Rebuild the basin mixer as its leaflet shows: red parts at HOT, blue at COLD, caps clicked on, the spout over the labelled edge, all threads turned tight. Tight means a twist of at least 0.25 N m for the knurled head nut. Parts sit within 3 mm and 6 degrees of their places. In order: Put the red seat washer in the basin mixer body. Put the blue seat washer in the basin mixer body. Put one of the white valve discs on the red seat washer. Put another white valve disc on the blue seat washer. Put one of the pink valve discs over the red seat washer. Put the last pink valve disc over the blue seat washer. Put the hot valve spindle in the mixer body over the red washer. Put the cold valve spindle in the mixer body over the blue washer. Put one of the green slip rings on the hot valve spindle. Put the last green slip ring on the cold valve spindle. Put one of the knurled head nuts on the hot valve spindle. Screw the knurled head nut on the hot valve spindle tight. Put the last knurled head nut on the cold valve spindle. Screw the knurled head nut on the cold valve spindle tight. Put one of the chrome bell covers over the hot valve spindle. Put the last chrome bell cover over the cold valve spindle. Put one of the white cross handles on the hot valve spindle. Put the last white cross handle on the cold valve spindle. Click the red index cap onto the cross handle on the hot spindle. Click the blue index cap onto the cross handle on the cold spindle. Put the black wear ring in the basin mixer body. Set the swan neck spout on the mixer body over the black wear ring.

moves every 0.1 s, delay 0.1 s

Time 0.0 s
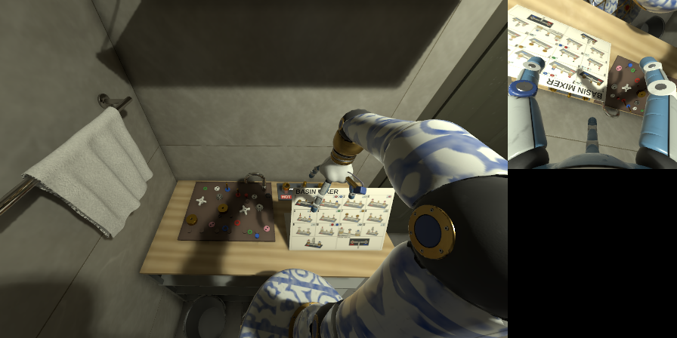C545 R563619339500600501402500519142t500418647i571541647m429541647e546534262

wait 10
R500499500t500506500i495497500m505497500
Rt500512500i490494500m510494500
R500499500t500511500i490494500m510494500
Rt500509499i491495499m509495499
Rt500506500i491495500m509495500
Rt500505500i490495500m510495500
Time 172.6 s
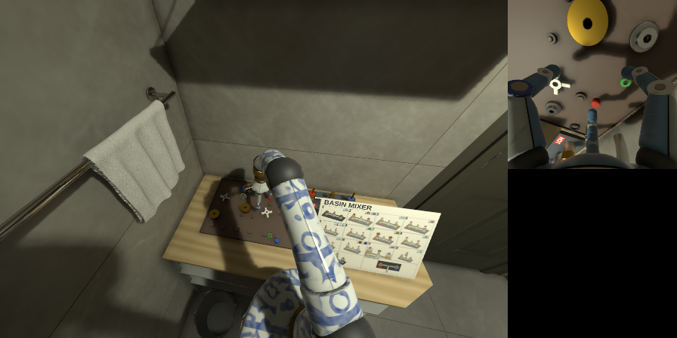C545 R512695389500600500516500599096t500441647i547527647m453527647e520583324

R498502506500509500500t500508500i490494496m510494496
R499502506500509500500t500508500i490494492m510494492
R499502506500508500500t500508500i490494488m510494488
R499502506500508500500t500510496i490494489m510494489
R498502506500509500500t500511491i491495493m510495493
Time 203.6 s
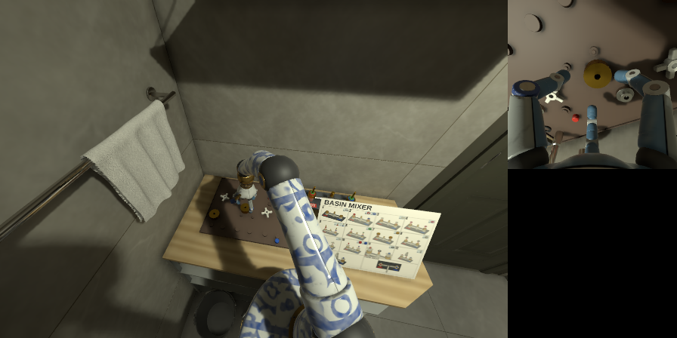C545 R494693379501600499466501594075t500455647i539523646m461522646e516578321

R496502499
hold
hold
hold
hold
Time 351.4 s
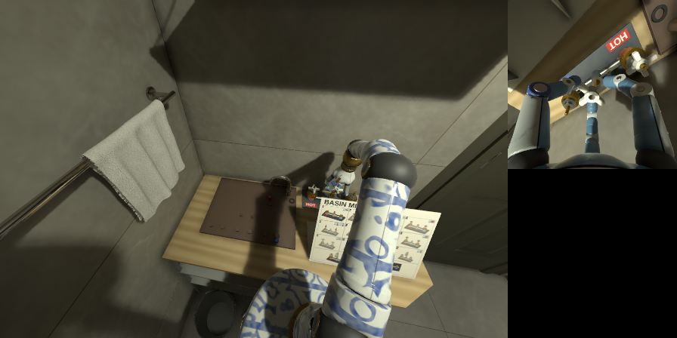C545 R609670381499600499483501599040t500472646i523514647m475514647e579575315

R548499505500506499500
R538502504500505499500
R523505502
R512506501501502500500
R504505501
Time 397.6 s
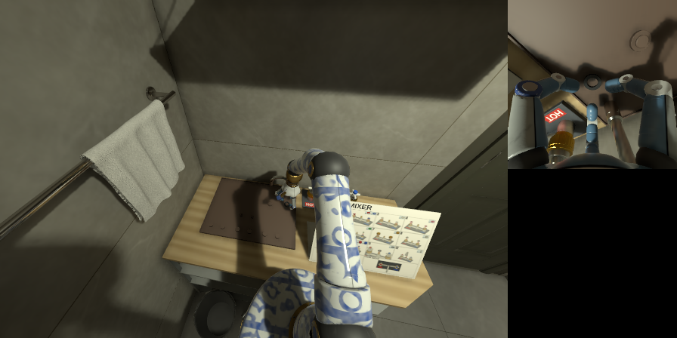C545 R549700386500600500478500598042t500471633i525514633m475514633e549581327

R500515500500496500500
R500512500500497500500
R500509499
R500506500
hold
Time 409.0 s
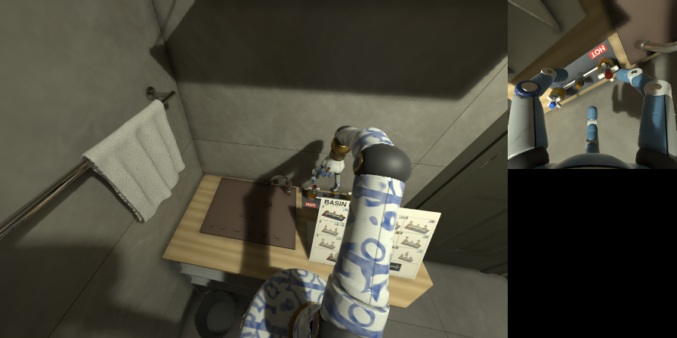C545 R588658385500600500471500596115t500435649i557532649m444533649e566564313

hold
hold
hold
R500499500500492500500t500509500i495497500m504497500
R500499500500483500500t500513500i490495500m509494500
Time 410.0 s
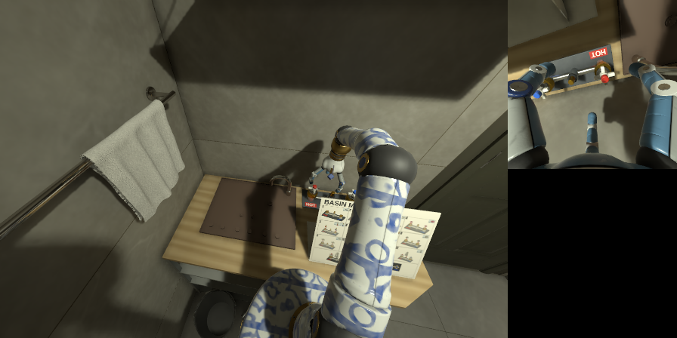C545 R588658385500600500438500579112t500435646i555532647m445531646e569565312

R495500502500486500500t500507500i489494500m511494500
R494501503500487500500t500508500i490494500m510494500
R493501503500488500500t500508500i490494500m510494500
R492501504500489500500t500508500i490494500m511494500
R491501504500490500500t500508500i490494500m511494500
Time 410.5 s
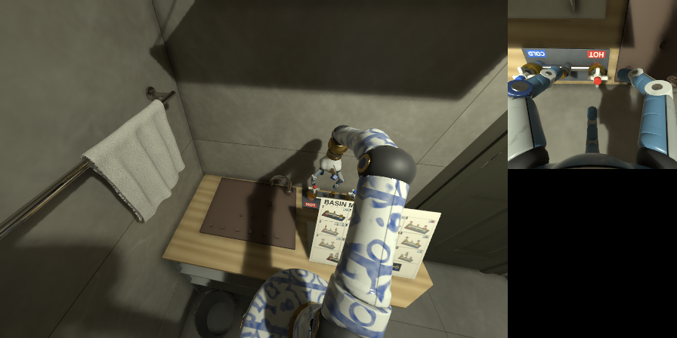C545 R585658386500600500422500563085t500445647i541524647m459524647e569566313

R490502505500491500500t500508500i491494500m509495500
R489502506501491500500t500511500i496497500m505498500
R488502506501491500500t500512500i496498500m503498500
R487502506500492500500t500508500i499500500m501500500
R486502507500492500500t500502500i493496499m506496499
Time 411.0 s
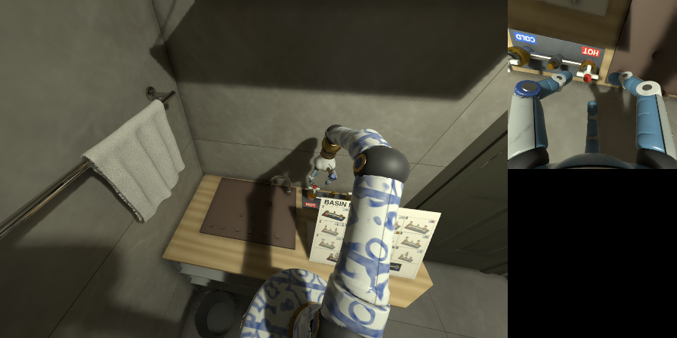C545 R579659390500600500411500546056t500462647i530517647m470517647e567567315

R485502508500492500500t500502500i499499500m501500500
R484503508500492500500i498499500m502499500
R483503508500493500500t500507499i495497499m505497499
R482503509500493501500t500503500i501501500m498501500
R481503510501493501500t500501500
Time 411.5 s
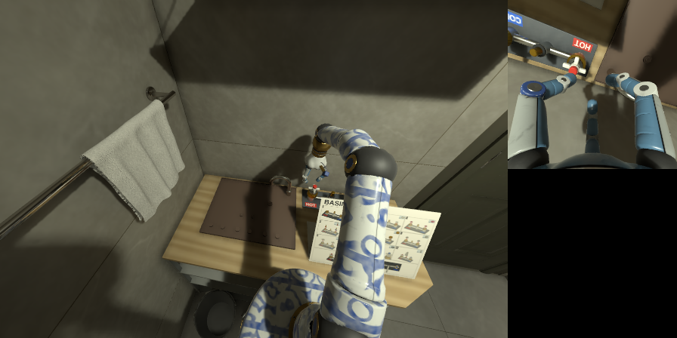C545 R570661394500600499406500533045t500467646i525514646m475515646e564571319

R480503510501493500500
R479503510500494500500
R478504511500494500500
R478504511500494500500
R479503510501495500500
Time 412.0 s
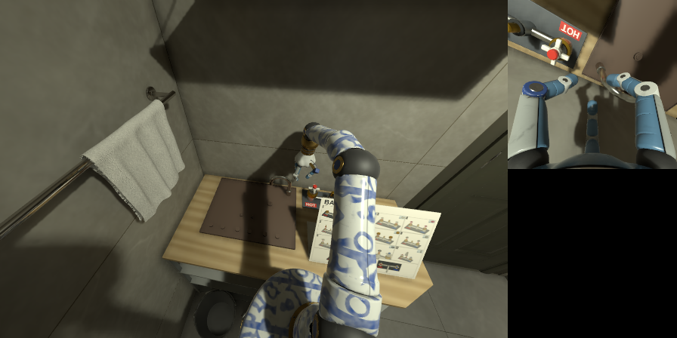C545 R559663400499600499402500522050t500467646i528516646m471517646e559576323

R482503509501496500500
R488502506500497500500
R492501504500498500500
hold
hold
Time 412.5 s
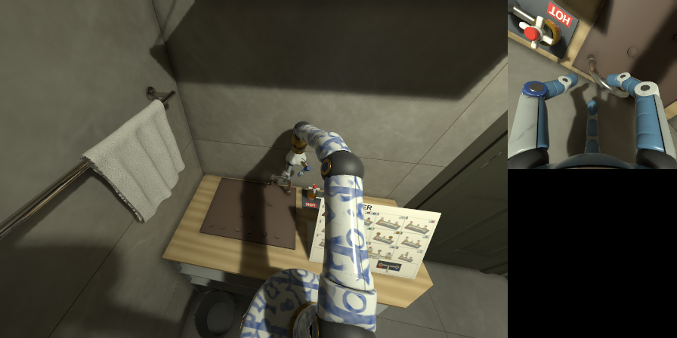C545 R552664403500600500401500516050t500467646i528516646m471517646e556579325

hold
hold
hold
R500510500500501500500t500504500i496498500m504498500
R500522499500502500500
R500533499500502500500t500504500i496498500m504498500
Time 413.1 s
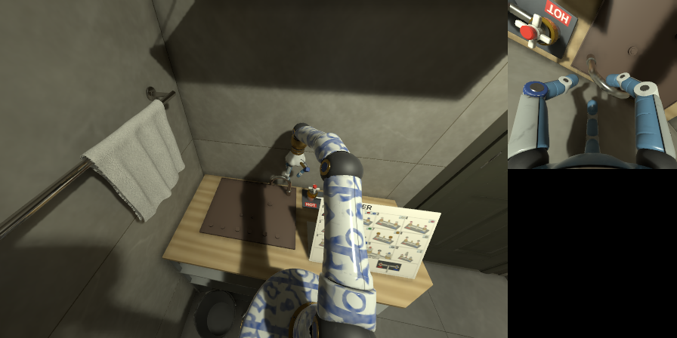C545 R552667404500600500401500517046t500469646i526515646m473516646e556580326

R500537500500502500500t500504500i496498500m504497500
R500535500500507500500t500504500i496498500m504497500
R500529500501512500500t500504500i496497500m504498500
R500520499501514500500t500504500i496497500m504498500
R500512500500513499500t500504500i496497500m504498500
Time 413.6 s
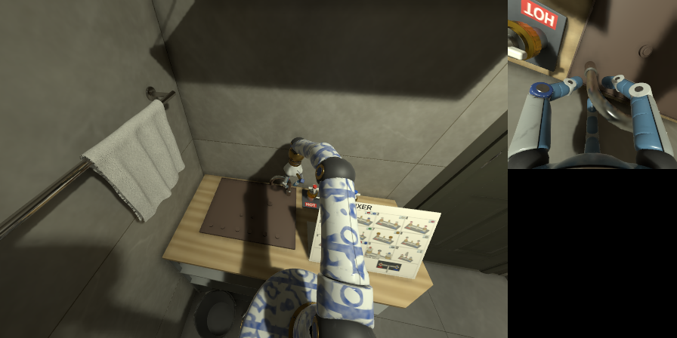C545 R552685403499600500405499532032t500476646i520512646m479512646e555588329

R500506500500511499500t500504500i496498500m504498500
R500503500500508500500t500504500i496498500m504498500
Rt500504500i496498500m504497500
R500500500500501500500t500504500i496498500m504497500
Rt500504500i496497500m504497500
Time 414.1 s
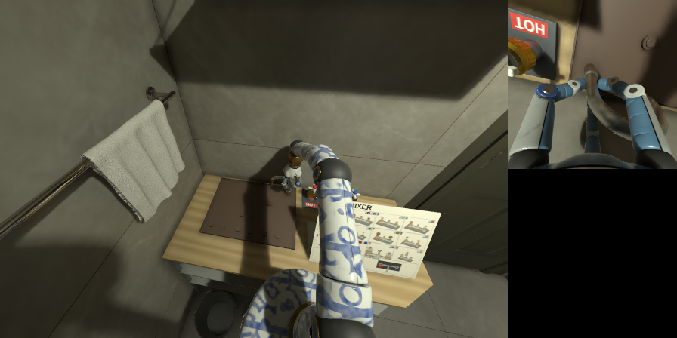C545 R552687403500600500410500543019t500482646i515509647m485509647e554589330

Rt500504500i501500500m504498500
Rt500499500i501500500m505498500
Rt500508496i487493493m511494494
Rt500516492i477487486m519488487
Rt500518490i475486484m520488485
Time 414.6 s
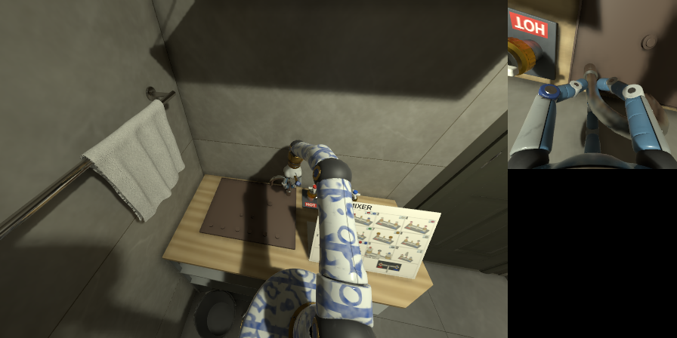C545 R552687403500600500410500543014t500484646i514508647m489507647e554589330

Rt500519489i474485482m522487483
R500498500t500520488i473484480m523486482
R500497500m524486482
R500493500
R501490499t500523486i470482476m527484478
R501487499t500520489i473483480m524486482
R500484500t500523487i470482476m527484478
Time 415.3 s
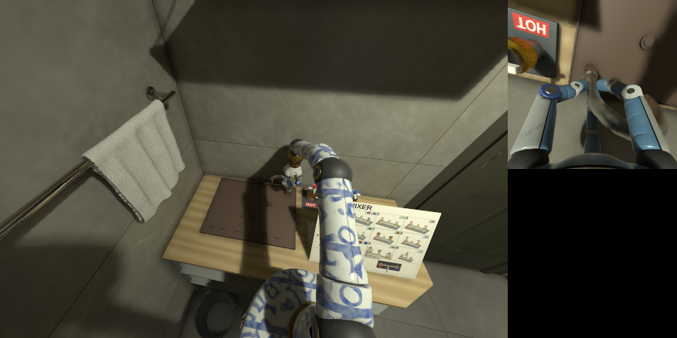C545 R552684403500600500410500543013t500485645i513508646m489507646e554587329

R500482500t500525484i467480472m530482474
R501484500t500528482i464478468m532481470
R500489500
R500493500
hold
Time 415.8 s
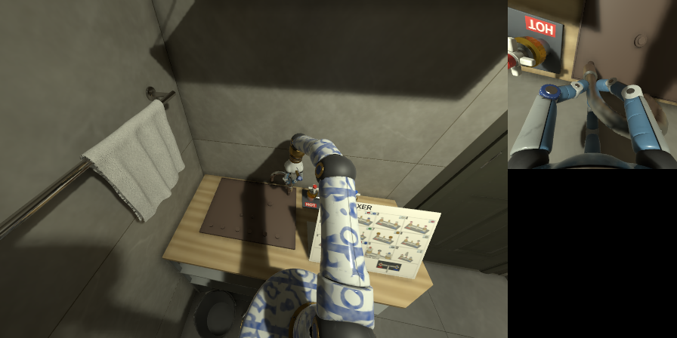C545 R552677403500600500410500543012t500486645i513508646m489506646e554584328

hold
R500499500
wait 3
R501495500
R502490499500498501500
R505482498500494501500
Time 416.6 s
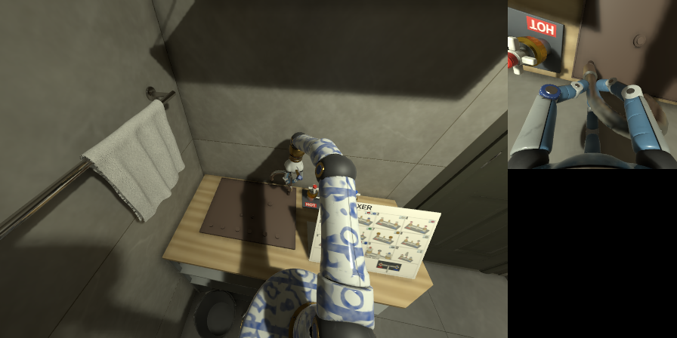C545 R552675403500600500410500543012t500486645i513508646m489506646e555583327

R509475498500490500500
R516468496499483500500
R524464494498477501500
R533464492498472501500
R539468491498468501500
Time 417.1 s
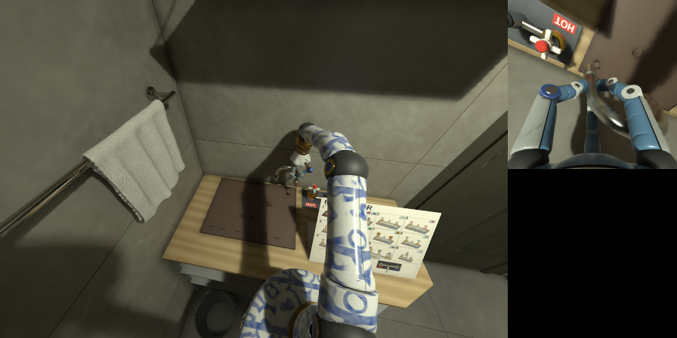C545 R559662401500600499402500519012t500486645i513508646m489506645e559578324

R542474490498465501500
R544481490497463502500
R546488490497463502500
R547496489497464502500
R548503489498464502500
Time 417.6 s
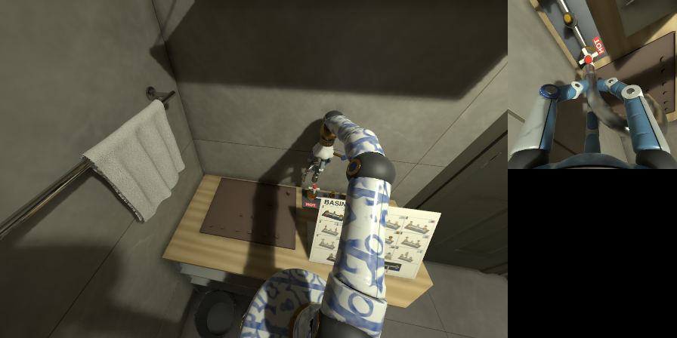C545 R584650395500600494413497451012t500486645i513508646m489506645e573577319

R548507489498466502500
R542512490498471502500t501527482i465477467m532482471
R532516493498476502500
R521516496499483501500
R512513497499490500500
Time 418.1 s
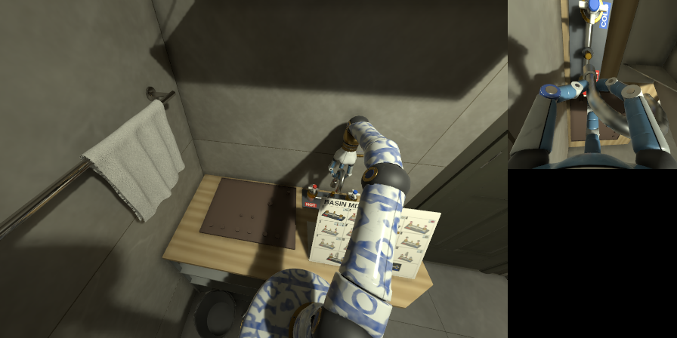C545 R604655390500600490447492415012t500486645i513507646m490507645e582584319

R505509498499495500500
R502506499500498500500
R501502500500499500500
hold
hold
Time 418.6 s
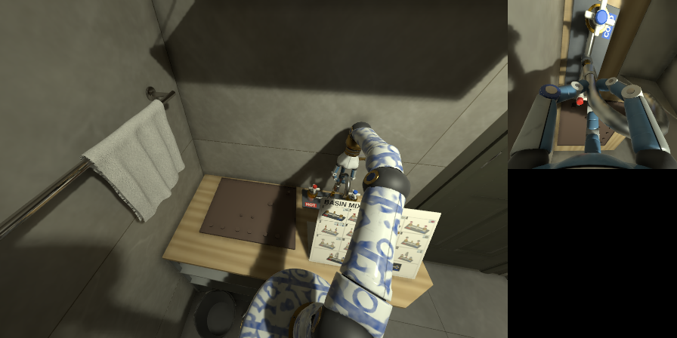C545 R608660390501599490457491410012t500486645i513507646m490507645e583587319

hold
hold
R499506500t501527483
R499512500t501527483
R499512500t501527483
R499509500t501527483
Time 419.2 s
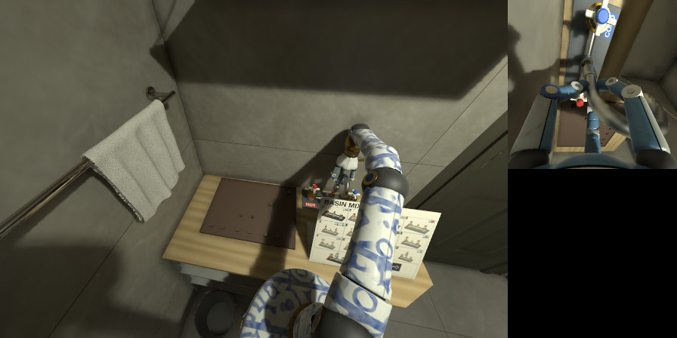C545 R607663390501599490457491410012t500486645i513507646m490507645e584588319

R499508500t501527482i464477466
R500508500t501527483m531481472
R500510500t501527483
R500512500t501527483
R500512500t501527483
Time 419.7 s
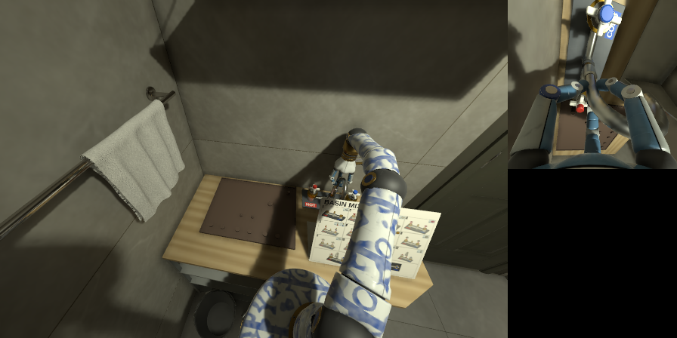C545 R607669390501599490457491410012t500486645i513507646m489506645e584591320

R500509500t501527483
R500506500t501527483
R500503500t501527482
Rt501527482
Rt502527482
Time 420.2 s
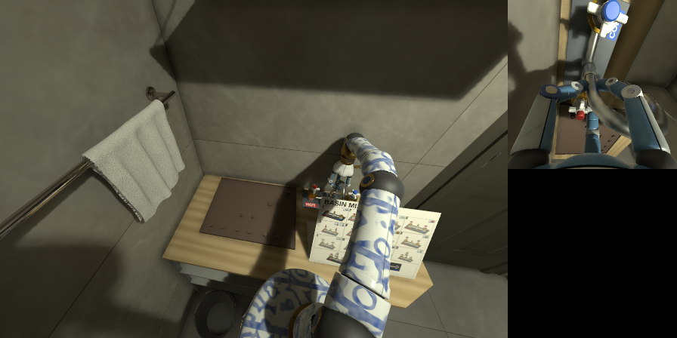C545 R607673390501599490457491410012t500486645i513507646m489506645e584592321

Rt502527482
Rt502527482i464477465
Rt502527483
Rt502527483
R500500499t501521488i471481476m525485481
Rt500507497i489493494m509495495
Rt500499500i500500501m499500500
Rt500499500i501500500m499500500
Rt500498500i501500500m499500500
Rt500498500i501500499m499501500
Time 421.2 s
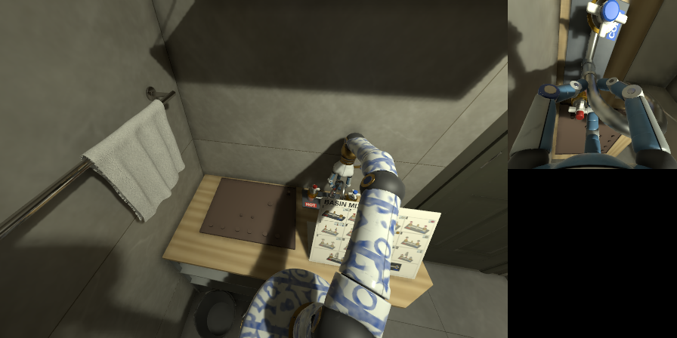C545 R607673390501599490457491410017t500483646i515509647m487508646e585592320

Rt500494500i505503499m494503500
Rt500494500i506503499m492504500
Rt500496501m494503500
Ri502501500
hold
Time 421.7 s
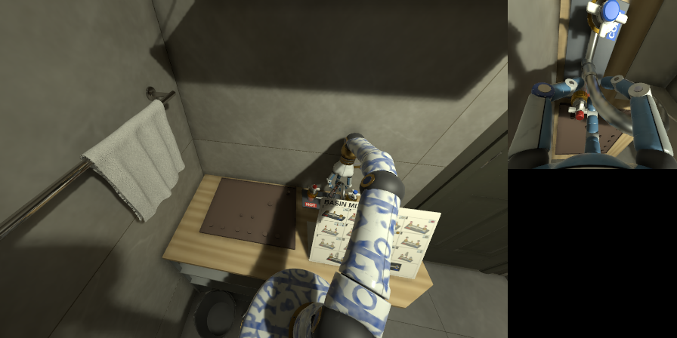C545 R607673390501599489457491410031t500477647i521512646m480512646e584592320

hold
R500496500t500494500i505503500m495503500
R500491500501500500500t500488500i510506500m490506500
R500485500502500500500t500489500m490506500
R500480500502500500500t500493500
R500475499503500500500
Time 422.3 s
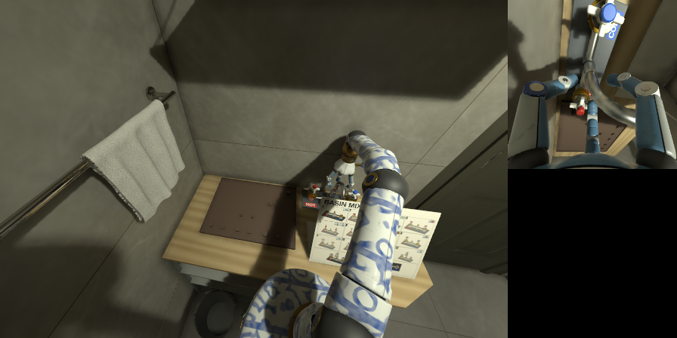C545 R607667390501600492457493410054t500465647i530517646m470517646e585588319

R500471499503500500500
R500468499503500500500
R500466500504500501500
R500466500504500501500
R500468499503500500500
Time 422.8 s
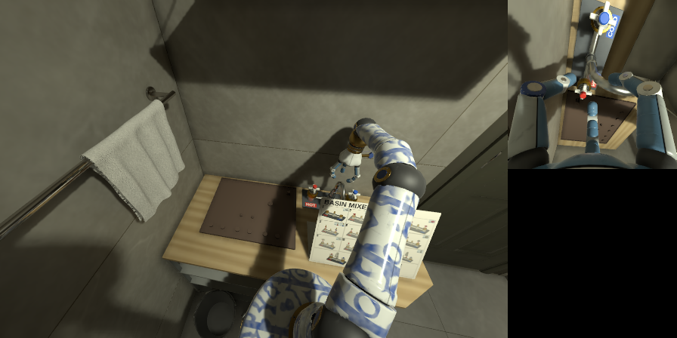C545 R607650390500600499457499410056t500464647i531518646m469518646e584578314

R500475500
R500483500
R500492500
hold
hold
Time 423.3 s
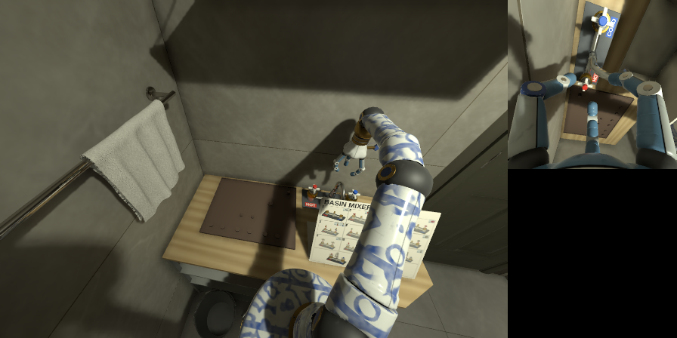C545 R607642390501600500457500410056t500464647i531518646m469518646e583575312

hold
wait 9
R500499500
hold
hold
hold
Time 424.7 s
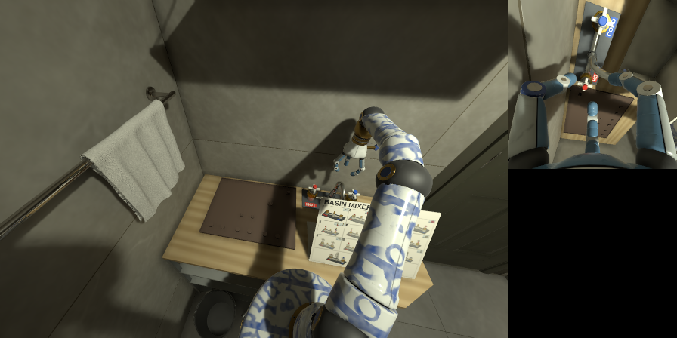C545 R607642390501600500457500410056t500464647i531518646m469518646e583575312

done
